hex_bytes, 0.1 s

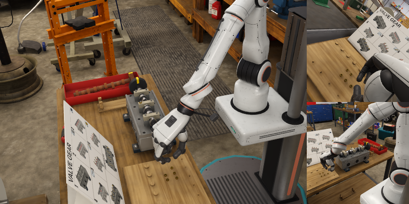R 20 910 953, 0 100 0, -85 0 -52, 2, tips 24 49 155, 25 84 157, 9 62 105, -14 58 93, -31 55 85. Base. Camera 958, -3 56 83, 100 5 0

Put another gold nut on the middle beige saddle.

8068068048017FD7E0FB5800800800800800800800800800800800800800800800800800800
